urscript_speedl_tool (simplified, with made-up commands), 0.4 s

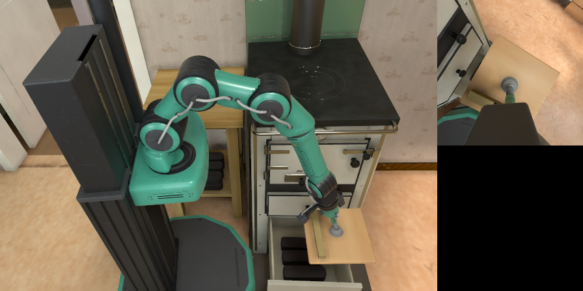R 313 963 597, 32 95 3, 49 -14 -86, 0. Camera 1493, -6 68 74, 100 8 0

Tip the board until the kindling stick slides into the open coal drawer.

speedl(in_tool([-0.004, -0.002, 0.014, 0.00, 0.00, 0.00]), a=5)
rq_move(255)
